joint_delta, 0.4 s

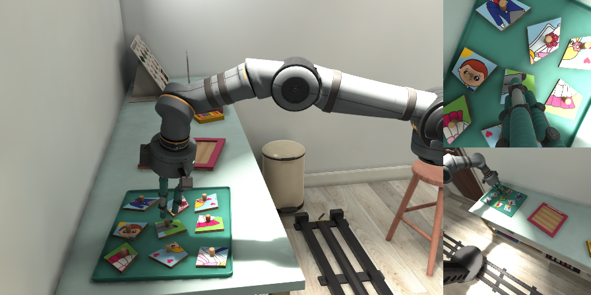R joints 16 -3 68 40 -35 70 3, 758 -241 66, 16 -27 -95, -49 -85 16, 22. Torso joints 716. Base. Camera 697 730 614, -7 -92 -38, -99 10 -5

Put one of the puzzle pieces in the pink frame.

R499501509487499498501500 B500500500
